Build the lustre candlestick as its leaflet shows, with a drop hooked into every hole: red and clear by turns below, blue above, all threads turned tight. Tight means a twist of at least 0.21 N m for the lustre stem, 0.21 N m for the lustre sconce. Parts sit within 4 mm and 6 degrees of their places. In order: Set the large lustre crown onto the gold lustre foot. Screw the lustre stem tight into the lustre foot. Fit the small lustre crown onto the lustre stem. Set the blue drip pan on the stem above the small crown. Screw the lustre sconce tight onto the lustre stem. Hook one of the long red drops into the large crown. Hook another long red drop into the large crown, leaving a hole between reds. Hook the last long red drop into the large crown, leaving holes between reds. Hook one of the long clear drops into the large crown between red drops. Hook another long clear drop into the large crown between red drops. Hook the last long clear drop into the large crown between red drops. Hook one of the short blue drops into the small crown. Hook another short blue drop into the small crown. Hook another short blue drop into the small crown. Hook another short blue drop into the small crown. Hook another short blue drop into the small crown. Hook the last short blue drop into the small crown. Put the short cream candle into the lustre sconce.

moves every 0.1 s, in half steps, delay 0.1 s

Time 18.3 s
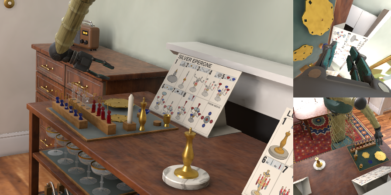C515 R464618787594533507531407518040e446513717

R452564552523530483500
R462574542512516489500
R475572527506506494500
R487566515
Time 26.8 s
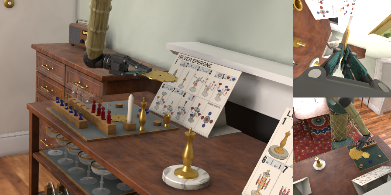C515 R510598719593510464510401496004e461492675

R518484419498508494500e501452478
R522498405498508494500
R525510395498508494500
R527516391498510494500
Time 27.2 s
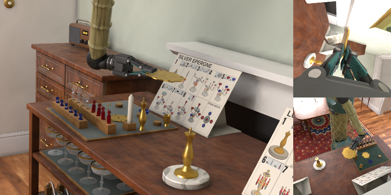C515 R515597699591507459506400497004e464487668

R525516393498510494500
R523516395498510494500
R525516393498508494500
R525516393498508496500
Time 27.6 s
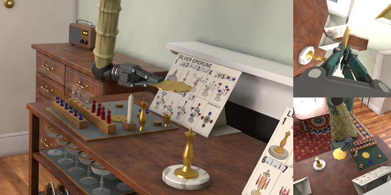C515 R520601675588504453503400497004e470488657

R525516393496510496500
R525516395496510494500
R525514395498508494500
R523514395498508494500
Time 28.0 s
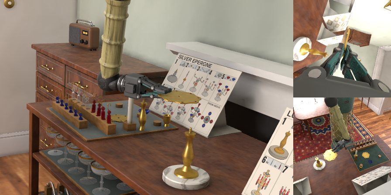C515 R526604652585501448501400499004e476491645

R523516393496508494500
R523518397496506496500
R522516403498506496500e514500453
R518514419e510498461
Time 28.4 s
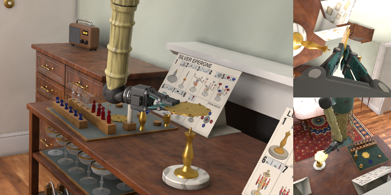C515 R531608629583498444498400500004e480493634

R515512435e508498468
R508508458498502498500
R503504478
R500500492
